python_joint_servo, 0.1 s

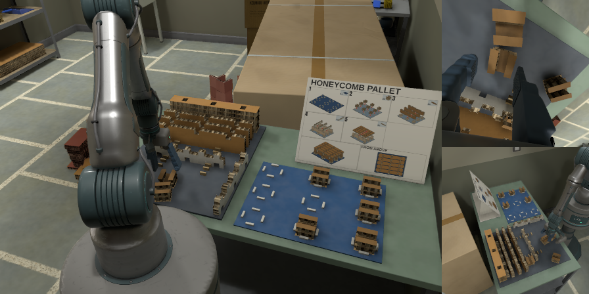R joints 30 39 120 0 21 14, 429 -234 81, 0 0 -100, 70 72 0, 67. Torso joints 251. Base. Camera -543 114 872, 69 -43 -58, -56 -83 -5
arm.servo_j([0.530, 0.687, 2.087, -0.001, 0.366, 0.241])
arm.gripper.move(0.067)
torso.move(0.251)
base.move(0.000, 0.000, 0.000)

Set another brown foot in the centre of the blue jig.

arm.servo_j([0.530, 0.691, 2.086, -0.001, 0.363, 0.241])
